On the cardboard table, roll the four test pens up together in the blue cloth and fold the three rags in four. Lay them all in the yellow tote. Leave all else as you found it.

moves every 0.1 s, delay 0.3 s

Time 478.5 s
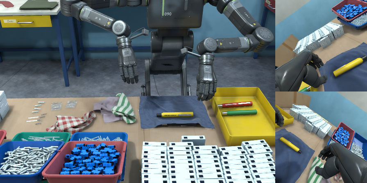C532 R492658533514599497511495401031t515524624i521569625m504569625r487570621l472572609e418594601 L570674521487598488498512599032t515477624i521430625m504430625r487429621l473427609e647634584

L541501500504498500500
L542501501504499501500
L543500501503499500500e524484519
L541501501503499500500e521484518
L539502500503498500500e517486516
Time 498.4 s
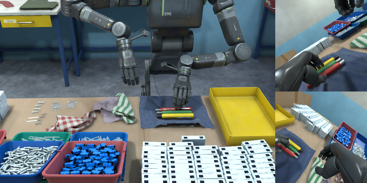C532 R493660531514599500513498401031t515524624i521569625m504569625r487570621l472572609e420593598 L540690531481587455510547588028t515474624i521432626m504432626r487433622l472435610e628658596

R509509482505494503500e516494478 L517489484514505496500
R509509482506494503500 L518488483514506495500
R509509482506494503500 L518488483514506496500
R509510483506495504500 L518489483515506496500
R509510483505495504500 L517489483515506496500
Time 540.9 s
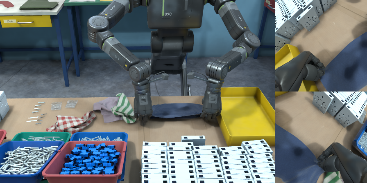C532 R506694513502590544510544411000t512541624i521551626m504556625r487553622l472555609e452614569 L569695513497590544508456590000t514459624i521446626m504447626r487447622l473447609e625637574

Rt500494500i500507499m500506500r500506500l500508500 Lt500507500r500492500l500492500
Ri501500501l501504500 Ll500494500
Ri500497501r500501500
R500499501t500501500
Ri500499500
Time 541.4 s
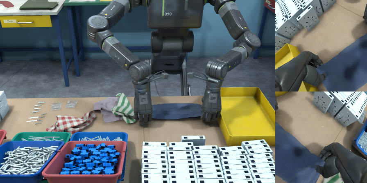C532 R506694513502590544510544411024t515527624i521568625m504565625r487565622l472567609e452614569 L569694514497590544509456590022t515471624i521435625m504435625r487436621l472434609e625637574

hold
R500499499t500498500i500502500m500502500r500502500l500502500 L501498499t500502500i500498500m500498500r500498500l500498500
R500498495i500502500 L501498495
R501498492 L500498492
R502498490 L500498491
R501499490 L500498491
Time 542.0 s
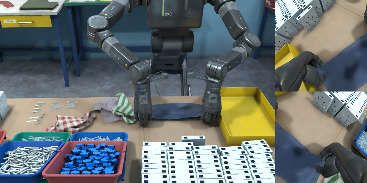C532 R506694513502590544510544411024t515527624i521566625m504566625r487567622l473569609e452614569 L570694513497590544509456590024t515473624i521434625m504434625r487433622l472431609e625636573

R500498491 L501498491
R501497492499500500500t500495500i500506500m500506500r500506500l500506500 L500497492t500506500i500495500m500494500r500494500l500495500
R501495492498500500500t500493500i500507500m500507500r500507500l500507500 L501494493499500500500t500507500i500493500m500493500r500493500l500493500
R501492493497500500500l500506500 L501492494498500500500
R501488494496500500500e499492499 L501489495496500500500e503493497
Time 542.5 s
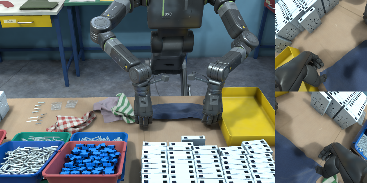C532 R506694508502590545510544411027t515526624i521567625m504567625r487568622l473570609e456614567 L569694508497590544509456589027t515474624i521432625m504433625r487432622l472430609e621634571

R501486497495500499500t500496500i500503500m500503500r500503500l500503500e495491500 L500487497495500500500t500504500i500497500m500497500r500497500l500497500
R500486499495500499500t500492500i500508500m500508500r500509500l500506500e492492502 L500486499495500500500t500509500i500492500m500491500r500491500l500493500
R500488504494500499500t500487500i500513500m500513500r500514500l500513500e489493503 L499487504494500501500t500514500i500487500m500486500r500486500l500487499
R502488509493500499500t500484500i500517500m500517500r500517500l500515498e485493506 L498487509493500501500t500517500i500483500m500484500r500484500l500485498
R503487513492500498500t500487500l500511497 L498488512492500501500m500488500r500488500l500489497
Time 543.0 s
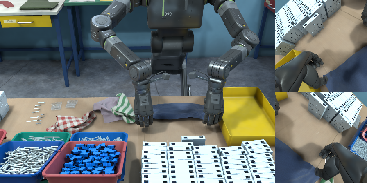C532 R506689504502592539511538408043t515518624i521575625m504575625r487576622l473578609e454611567 L569689505497592539509461592043t515482624i521424626m504424625r487424622l472422609e623632570

R503487514492500498500 L498489514492500501500
R502489514492500498500 L498489514492499502500
R502489514492500498500 L497489514492499502500l500499500
R502491515493500498500t500495500i500505500m500506500r500505500l499507497 L497491514492500501500t500505500i500495500m500495500r500495500l500496498
R502494516494500499500t500490499i500508500m500511500r500511500l499510496 L497495515493500501500t500510499i500492500m500490500r500490500l500492496
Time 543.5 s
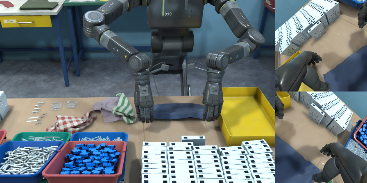C532 R507683509505597525511524404080t515499624i521594626m504594625r487594622l473592608e446608572 L568683510494597525509475596080t515500624i521406626m504406625r487405622l472405607e631634575

R503498516495500499500t500490499i500508500m500511500r500511500l500508496 L498497516494500501500t500511499i500492500m500489500r500489500l500493496
R503500517495500499500i500507499l500507496 L498500517495500501500i500494499
R503501517495500498500 L497501517495500501500
R503501517495500499500 L497502517496500501500
R503502517495500499500 L497501517495500501500
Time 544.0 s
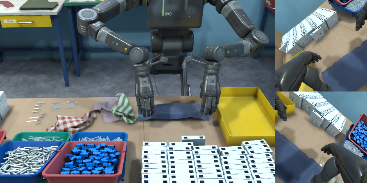C532 R509681515507599515512514402096t515489623i521603625m504605625r487605622l472601604e439608577 L567681516492599514509486599096t515511623i522397625m504395625r487394622l473399604e637637580

R503502518495500499500 L497502517495500501500
R502502517495500499500e492504508 L497502517495500501500
R502502517495500499500e494504507 L497502517495500501500
R502501514496500499500e495503506 L498501513496500501500
L499500507
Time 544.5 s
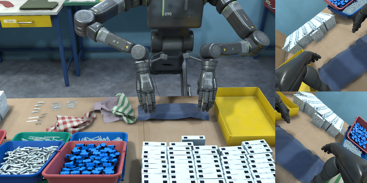C532 R510682523509599506512504401096t515488623i521606624m504606625r487607622l472604602e435611581 L565682524491599506509495599096t515513623i522395624m504394625r487393622l473399604e641641585

L500499502
R501499500
hold
hold
hold
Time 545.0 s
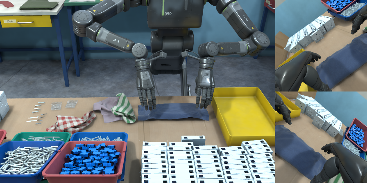C532 R511683527510599501512500401096t515488623i521606624m504606625r487607622l472604602e433612583 L564683528490599501509500600096t515513623i522395624m504394625r487393622l473399604e642642587

hold
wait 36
R500504501 L500504501
R500508501 L500508501
R501511501 L500511501
R501510501 L501510501
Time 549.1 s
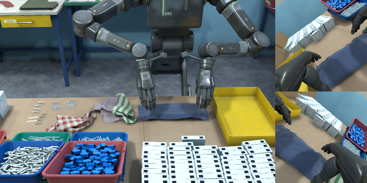C532 R511683527510599501512500401096t515488623i521606624m504606625r487607622l472604602e434612583 L564683528490599501509500600096t515513623i522395624m504394625r487393622l473399604e642642587

R501511501 L501510501
R500510501 L500511501e500502501
R500510501 L500511501
R500510501 L500510501
R501510501 L500510501
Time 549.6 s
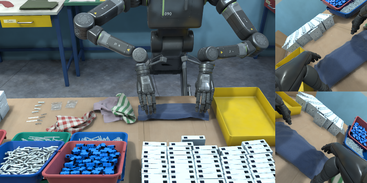C532 R511690527510599501512500401096t515488623i521606624m504606625r487607622l472604602e435616583 L564690528490599502509499600096t515513623i522395624m504394625r487393622l473399604e642644589

R501511501 L500511501
R501511501 L500510501499500500500
R500509501 L500509501
R500505501 L500506502
hold
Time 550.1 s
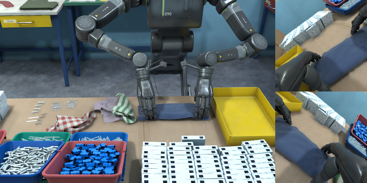C532 R511696527510599501512500401096t515488623i521606624m504606625r487607622l472604602e436619583 L564695528490599501509500600096t515513623i522395624m504394625r487393622l473399604e641646590

L500499501
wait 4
L500498501
hold
hold
hold
R500500501
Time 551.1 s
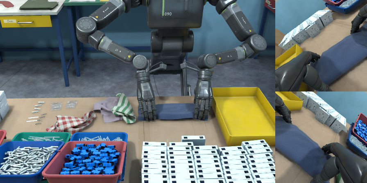C532 R511697527510599501512500401096t515488623i521606624m504606625r487607622l472604602e436620583 L564697528490599501509500600096t515513623i522395624m504394625r487393622l473399604e641647590

R500501501 L500501501
R501502501 L500502501
R501503501 L500503501
L500503500
L500503500i499500500
Rt501502501i500498501m501498500r501498500l500498501 L500503501t500497501i499502501m500503500r501503500l499498499
L500503501i500502501
Rt500504501i500495501m501495500r500496500l500498502 Lt500496501i500504501m500505500r500504500l499500500
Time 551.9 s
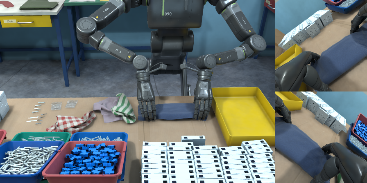C532 R511697527510600500512499401096t515488623i521606624m504606625r487607622l472604602e436621583 L564698528490599500509501600096t515513623i521394624m504394625r487393622l473399604e641647591

Rt500506502i500495502m500499501r500494500l500496502 L500503501t500492502m500502501r500506500l500503502
R501503502t500514503i500492502m500496501r500494500l500495503 Lt500487503i500505502m500503501
Rt500501500i500499500r500500499l499500500 Lt501485502i500504501m500504501
Rt500499499i500499499m500493500r500500499l499502499 Lt501484502i500505501m501505501
Rt500501500i500499500m500496501r500498500l500499500 Lt501483501i500507501m500506501
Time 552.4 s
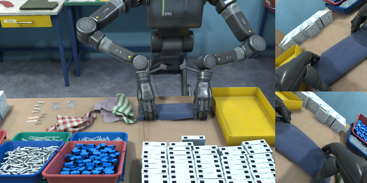C532 R511698527510600500512499401095t515493625i521601626m504605625r488601622l473599605e436621583 L564698528490599499509502600093t515506625i521401626m504396625r488400622l472401605e640648591

Rt500511502i500494501m500494501r500496500 Lt501484501i500507501m500506501r500502500l500501501
Rt500520503i500490502m500492502 Lt501486500i500506501
L501504501t501488499m500504500r500502500l500502501
Rt501515501 L501503501t501489499i500505500m500504500r500502500
Rt501512500i500496500r500499500l499503499 Lt501490499i500505500m500504500r500503500l500501501
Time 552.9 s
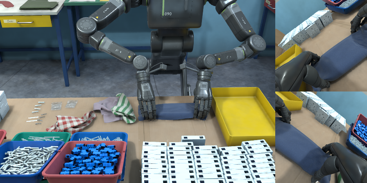C532 R511698527510599500512499401086t515500626i521596626m503604625r488597621l473594607e437621583 L563698528490599500509501600075t515493627i520407627m504400626r488402622l472402606e640647590

R500504501m500495500 Lt500491498i500507499m500506500r500505500l500503501
Rr500499500l499502499 Lt500490498i500508499m500508500r500506500l500505502
R500503501t501509499i500497500m500494500r500498500 Li501509498m500510500r500509500l500508502
Rt501509499i500497500r500497500l500499501 L500503501t500498499r500508500l500508502
Ri500496500m500495500l500498501 Lt500506500i501501499m499504500r500503500l500503501
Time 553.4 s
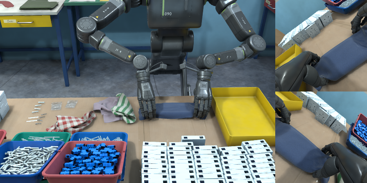C532 R511697527510599501512500401069t515510627i521589627m504599625r488596621l472596607e437620583 L563698528490599500509501600056t516480625i520413627m505406625r488407622l473406607e640648591

Rt500508498i500495499m500494500r500496500l500496502 Lt499515501i500496500m499500501r500498500
Rt500508498i500495499m500493500r500496500l500496501 Lt499517501i500494500m500499501r500496500l500497500
R501502501t500510498i500493499m500491500r500494500l500495501 Lt500514500i500495500m500499501l500497499
R501502502t500507498i500490499m500486500r500490500l500491501 Lt500511500i500497500
Rt500502499i500492499m500487500r500487500l500489501 Lt500507499i500499500m500498500
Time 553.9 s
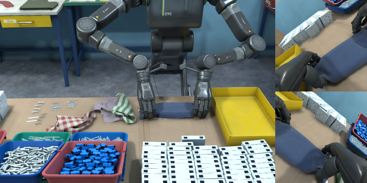C532 R511697527510600501512500401057t516518625i521584626m504594625r488591621l472592608e437621583 L563698528490599500509501600056t515484624i521415625m504412625r488413622l472412609e640648591

R500503503i500494499m500489500r500488500l500489500 Lt500501500
R500503502t499498500m500492500r500491500l500492500 Lt500498500m500498501
Rt499497500m500494500
R500504503i500499500r500497500l500497500 L501503501
Rt500497500
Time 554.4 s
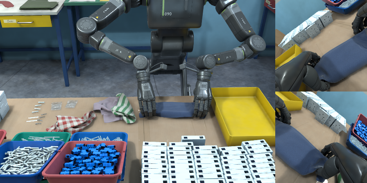C532 R511697527510600500512499401040t516524623i521575625m504582625r488575621l472576609e437621583 L563698528490599500509501600071t515497624i521411625m504412625r488411622l473413610e640648591

Rt500498501
Rt500498501
Rt500498501i500500501m500497501l500501500 Lm500500501r500503500l499499500
Rt500494501i500504501m500500501r500505501l500505501 Lt500493500i500503500m500502500r500505500l499502499
R501504503t500489500i500508500m500504500r500512501l500512500 Lt501485500i500508500m500504500
Rt500488500i500509500m500506501r500514500l500513500 Lt501478499i500511500m500506500r500504500l500502499
Rt500488500m500507501 Lt501481498i500510500m500508500r500504500l500502500
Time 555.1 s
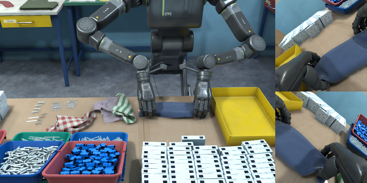C532 R511697527510600500512499401045t515519625i521578626m504580625r488575622l472577610e437621583 L563698528490599499509502600066t515493624i521413625m504412625r488415622l473415610e640648591

R500503502t500489500m500507501 Lt500493499i500505500m500507500r500507500l500506500
R500503501501500499500m500507501 Lt499504500m500507500r500509500l500510500
Rt501495499m500508501l500501500 L501503502i500502500m500506501r500509500l500509500
Rt500503500i500498500m500503502r500497500l501498500 Lr500505500l500504500
Rt501508500m500500501r500493500l501493500 Lt500505501i500499500m500501501r500498500l500497501
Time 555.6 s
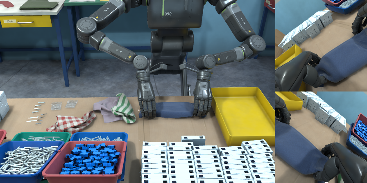C532 R512697527510599500512499401063t515505624i521585626m504582624r488587622l472588610e437621583 L563698528490599500509501600042t516477624i521422626m504420624r488423622l473421609e640648590

Rt501517500i500494500m500497501 Lt500508501i500495500m500496501r500491500l501494500
Rt501522498i500490499m500494500r500495500l499496499 Lt500508500i500494500m500495500r500489500l500492500
Rt500517498m500494500r500495500l499497499 Lt500507500m500494500l500493500
Rt500507499i500494499m500492500r500493500l500494499 Lt500507500m499494501
Rt499500500m500491500r500491500l500492500 Lm499494501l500497500
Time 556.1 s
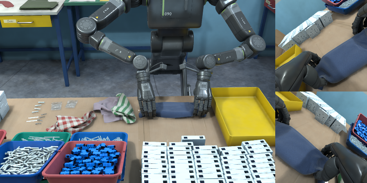C532 R512697527511599500512499401041t516523623i521577625m504580624r488579622l473581610e437621583 L563698528490599500509501600052t515486624i521418626m504420625r488418622l473418609e640648591

Rt500497501l500494500 Lt500506500
R501503503t500497501m500496501 Lt500499500m500498501r500503500l500503500
Rt500494501i500501500m500501501r500503500l500503500 L501503501t501489499i500504499m500502500r500506500l500507500
Rt499490501i500505501m500506501r500509500l500508500 Lt501480498i500509499m500504500
Rt499490501i500506501m500508501r500511500l500511500 Lt501478497i500510499m500505500
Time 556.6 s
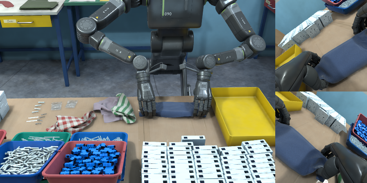C532 R512697527511599500512499401034t516525624i521574625m504573624r488570622l472572609e437621583 L563698528490599500509501600059t515491624i521417626m504418624r488417622l473415610e640648591

Rt500490500i501505500m500509501l500507500 Lt500489498i500507500m500506500r500504500l500503500
Rt500491500m500509501l500504500 L501503502t500503501i500501501m500505501r500506500l500505500
Rt500492500i500501500 Lt499508502m500504501r500507500l500506500
Rt500494500m500508502 L501504502i501500500l500505500
Rt500501500i500499500m500503501r500497500l500496500 Ll500502500
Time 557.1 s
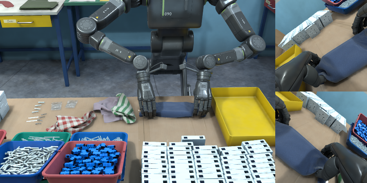C532 R512697527511599501512499401050t515514624i521581625m504577624r488581622l472583609e437621583 L563698528490599500509501600033t516472622i520425625m504423624r488425622l473423610e640648590

Rt501511500i500495500m500500501r500494500l500493500 Lt500503501i500499500m500501501r500498500l500498500
Rt501520498i500492499m500497500 Lt500506500i500498500m500499500r500493500l500493500
Rt501524496i500490499m500496500 Lt500507500i500497500m500498500r500492500l500492500
Rt501517497i500491499m500494500r500496500l500497500 L501504503t500508500m500497501
Rt500504500i500495500m500494501r500495500l500496500 Lt500508500
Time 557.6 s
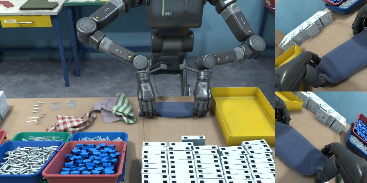C532 R512697527511599501512499401044t515519624i521578625m504579624r488576622l472578609e437621583 L563698528490599499509502600040t515478624i521424625m504424625r488427622l473425610e640648590

R500504503t499497502r500494500l500495500 L501503502t500507501
Rt499495502m500495501r500495500l500495500 Lt500505500m500497501
R500504504 Lt500499500i500501500m500499501r500503500l500503500
Rt500495500i500501500m500498500r500502500l500501500 Lt501490499i500505499m500501500r500506500l500506500
Rt500491500i500504500m500500501r500506500l500506500 Lt501481498i500509499m500503500
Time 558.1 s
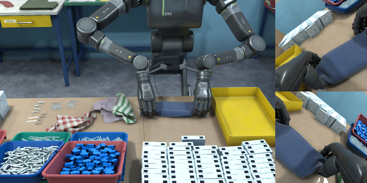C532 R512697527511599500512498401028t515530623i521571625m504575625r488569622l472571609e437621583 L563698528490599500509501600049t515486624i521422625m504423624r488421622l473419610e640648590

Rt500490501i500505501m500501501r500508500l500508500 Lt501479497i500510499m500505500
Rt500492501i500503500m500501501 Li500509499m500506500r500503500l500503500
R500504503m500501501 Lt500495499i500505499m500505500r500505500l500505500
Rt500502500i500499500r500497500l501497500 Lt500500501i500503500m500504500
Rt500508499i500495499m500499500r500494500l501494500 L501503502t500505502i500500501m500501501r500501500l500501500
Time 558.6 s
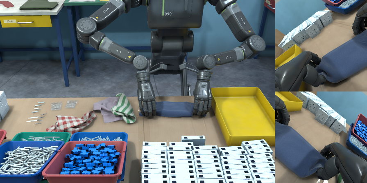C532 R512697527511599500512498401041t515520624i521576625m504575625r488576622l472578609e437621583 L563698528490599500509501600022t516466622i521431624m504428624r488428622l473426610e640648590

R501503503t501516497i500492499m500497500 L500504502t499511502i500497501m500498501r500497500l500496500
Rt501520495i500489498m500495499l500497500 Lt499512502i500495501r500495500l500495500
Rt501512497i500493499m500495500r500498500l500498500 Lt499510501m500496502
R500503502t500502500r500497500l500497500 L501503503t500510501i500496500r499496500
R500503502t499496502i500499500r500496500l500496500 Lt500510501m500495502r500499500
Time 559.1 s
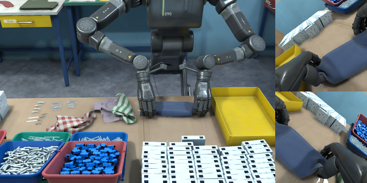C532 R512698527511599500512499401020t516536621i521568624m504573624r488571622l473572609e437621583 L563698528490599500509501600029t515473624i521428625m504430624r488428622l473425610e640648590

R500504503t499494503i500501501 Lt500508501
Rt500495502m500498501r500498500l500498500 Li500501500
Rt500496501r500498500l500498500 Lm499495502
hold
Rt500498500
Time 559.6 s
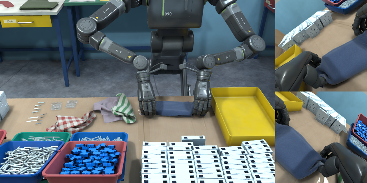C532 R512698527511599500512499401023t515532623i521568625m504572624r488567622l473568609e437621583 L563698528490599500509501600039t515480624i521426625m504428625r488426622l473424610e640648590

Rt500498500 Lm500495502
L502504501
Lt500502500m500494502
Rt500499501
R500504503 L502503501t500501500
R500503503 Lt500499500i500501500m500497502r500502500
Rt500505499i500498500m500496500 L502502501t500497500m500499501r500505500l500505500
R500503504t501511497i500495499m500495500r500499500l500499500 Lt501488498i500505499m500502500r500506500
R499503505t502517495i500491498m500493499 L502502502t501481496i500509498m500504499l500505500
R499502506t501515495i500491498m500493499 Lt501480495i500511498m500506499r500503500l500503500
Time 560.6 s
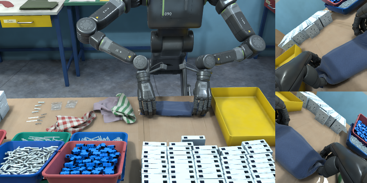C532 R512697527511599500512499401026t515529624i521568625m504572625r488565622l473567609e437621583 L563698528490599500509501600039t515481625i521427625m504428625r488428622l473425610e640648591

R499502506i500492498r500498500l500498500 L502501503i500509498m500506499r500503500l500503500
R499502505t500507498m500496500r500497500 Lt501491498i500508499m500505500r500504500l500504500
R499502504i500493498m500497500l500498500 L501501503i500507499m500504500r500504500l500504500
R499502505t501506498m500497500r500498500l500498500 Lt501494499i500507499m500504500r500504500l500504500
R498502505t501506498i499493498m500496500r500498500l500498500 L501502502t501493498i499508498m500504499r500503500l500504499
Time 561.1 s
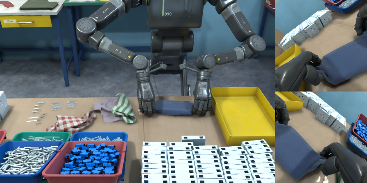C532 R511698528511599500512499401005t516543620i521562624m504564624r488562622l472564609e436621584 L563698528490599500509501600011t516461621i521436624m504435624r488435622l473433610e640648591

R498502505t501507497i499493498l500498500 Li499509498m500505499r500503500
Ri499492498r500498500 L502501503t501492497r500503500l500503500
R499502505i500492498l500499500
R499502505m500497500l500499500 Li500508498m500503500r500502500l500502500
R499502505t500507498r500499500 L501502502t500492498i500508498m500503500
